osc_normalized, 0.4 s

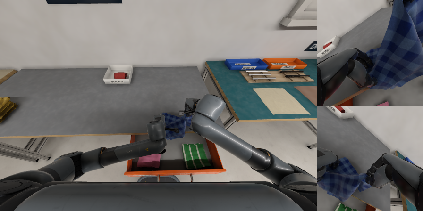R 440 -156 947, -1 -1 -100, 100 0 -1, 0, tips 16 38 123, 24 51 125, 6 51 124, -13 48 121. L 428 -26 819, 1 -12 -99, -100 -4 -1, 42, tips 17 -17 124, 26 -76 125, 6 -76 124, -15 -76 121. Base. Head 0 52. Camera 125 0 1420, 62 0 -79, 0 -100 0

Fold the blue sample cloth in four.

[0.000, 0.000, 0.000, 0.000, 0.000, 0.000, 1.00, 0.000, 0.000, 0.000, 0.000, 0.000, 0.000, 0.000, 0.000, 0.000, 0.000, 0.000, 0.000, 0.002, -0.001, -0.033, 0.000, 0.000, 0.000, 0.13, 0.000, 0.000, 0.000, 0.000, 0.000, 0.000, 0.000, 0.000, 0.000, 0.000, 0.000, 0.000, 0.000, 0.000, 0.000, 0.000, 0.000]
